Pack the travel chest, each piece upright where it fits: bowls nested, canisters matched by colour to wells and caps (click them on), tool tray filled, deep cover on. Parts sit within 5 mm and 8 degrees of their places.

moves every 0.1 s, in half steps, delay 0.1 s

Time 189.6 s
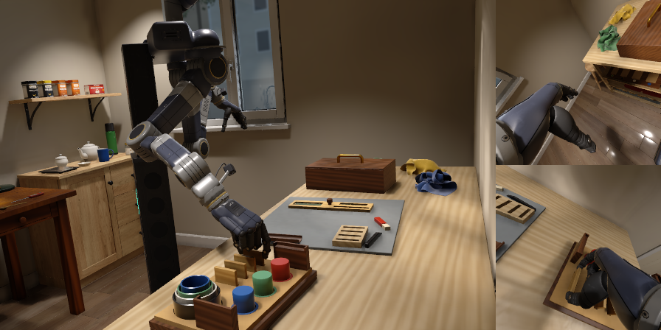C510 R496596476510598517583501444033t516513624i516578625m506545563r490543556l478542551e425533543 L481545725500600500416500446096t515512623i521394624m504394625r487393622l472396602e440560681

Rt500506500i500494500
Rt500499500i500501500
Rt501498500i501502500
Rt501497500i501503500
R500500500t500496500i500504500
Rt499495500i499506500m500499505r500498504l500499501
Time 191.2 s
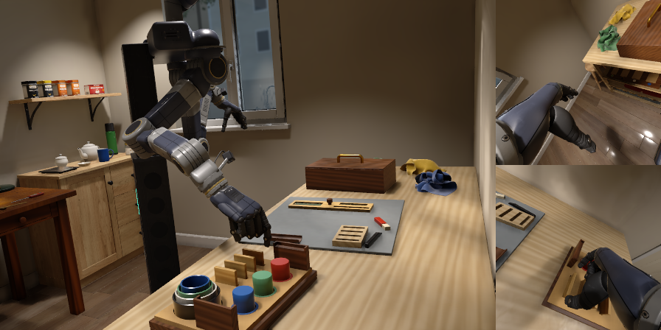C510 R496587476510598517583501444044t515506625i515587625m506543574r490541565l479540558e423531542 L481545725500600500416500446096t515512623i521394624m504394625r487393622l472396602e440560681

R498488502l500499501
hold
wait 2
Ri500501500
Rt500496500i500506500
Rt500489500i500513500
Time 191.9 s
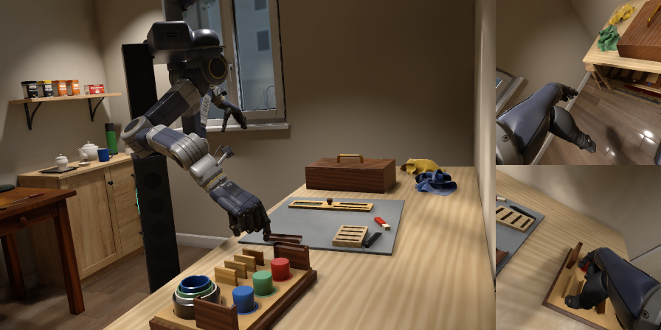C510 R496585476510598517583501444044t515506625i515587626m506544574r490540566l478539559e422529542 L481545725500600500416500446096t515512623i521394624m504394625r487393622l472396602e440560681

Rt500484499i500514499
Rt500485498i500513498
hold
hold
hold
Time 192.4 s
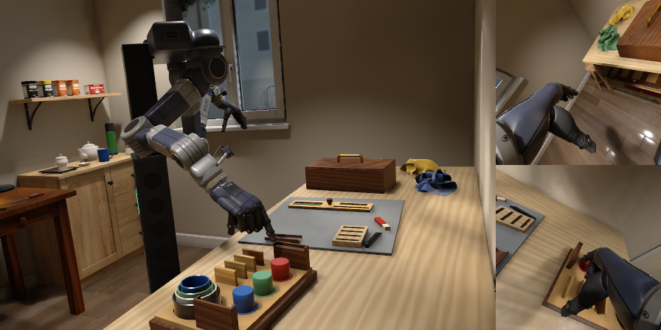C510 R496585476510598517583501444072t515488623i515606624m506544574r490540566l478539559e422529542 L481545725500600500416500446096t515512623i521394624m504394625r487393622l472396602e440560681

hold
R502484502
R506468504500498500500t500509501i500496501e500498500
R521466515498496500500t500516501i500488502
R543472530498494500500t500516498
R564480543498492500500t500513493i500486496
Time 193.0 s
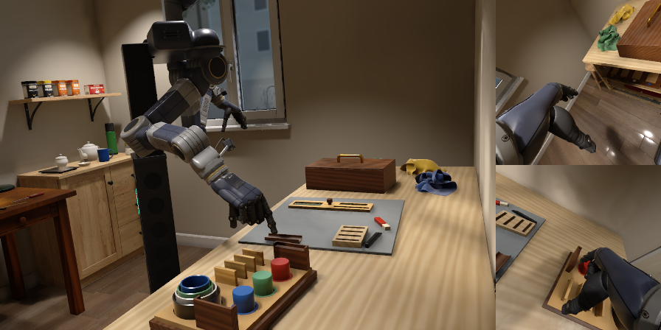C510 R498580478510598516584501445062t515495624i515601625m506544574r490540566l478539559e422529542 L481545725500600500416500446096t515512623i521394624m504394625r487393622l472396602e440559681

R578488552498490500500t501513485i500489491
R583498556496486500500t501510485i501487484
R585502558494484502500t501512489i501489486
R585504558494484502500t501511495i501490491
R583506556494484500500t501508498i501490497
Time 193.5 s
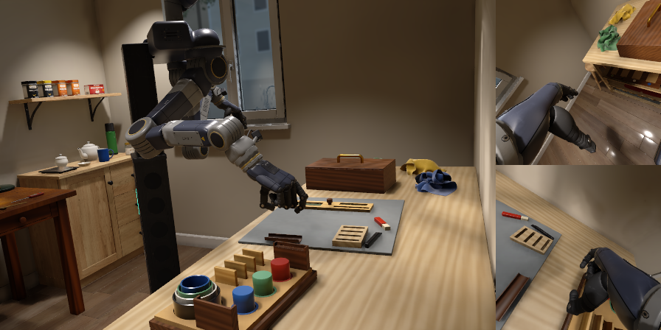C510 R519578491507599514589500455030t516516608i516579611m506544574r490540566l478539559e427530538 L481545725500600500416500446096t515512623i521394624m504394625r487393622l472396602e440559680

R583510556494482500500t500505499i500499499m500500499
R583512558494480500500t500499500i501497500m499500500
R583514558494480500500t500499500i500498500m499500500
R583516556494482498500t500499500m500500501
R581518556494482498500t500502499i500497499m501500500
